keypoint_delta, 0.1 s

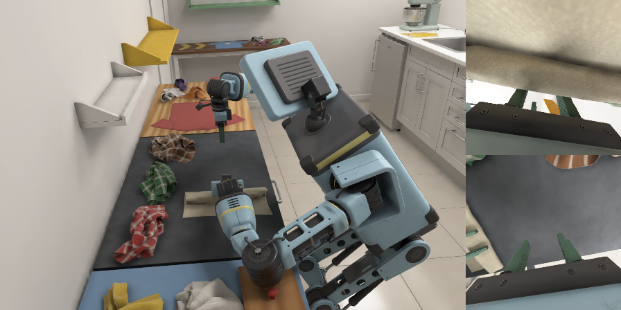R -73 660 1426, 1 100 2, -7 -1 100, 56. L -58 761 1213, -9 44 89, -100 -3 -8, 51. Base. Camera 1600, -2 46 89, 100 4 0

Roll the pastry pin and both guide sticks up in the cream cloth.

R500500500 L500505500501499500501497500 B500500500
